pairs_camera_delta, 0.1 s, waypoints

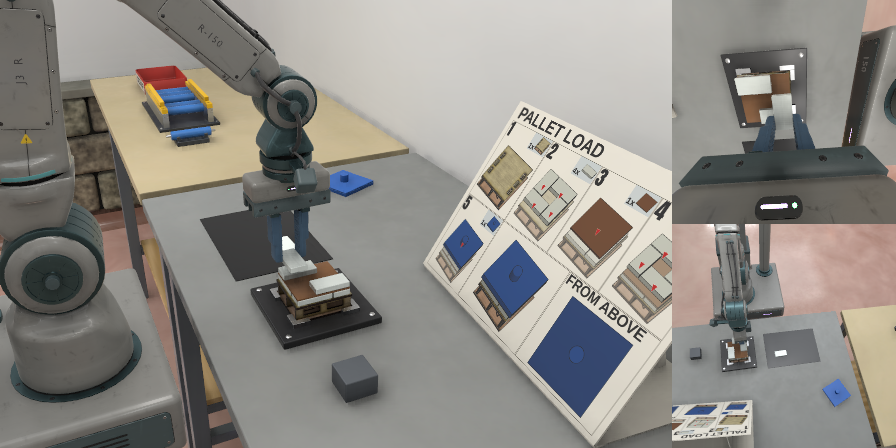R -68 37 925, -1 89 47, -90 19 -38, 25. Base. Camera 552, 0 -89 -46

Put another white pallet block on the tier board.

position x=+8 y=+11 z=-8 rotation rx=-0.5 ry=-1.7 rz=-0.9 grip=-10 | base forward=+0 left=+0 turn_left=-0.1
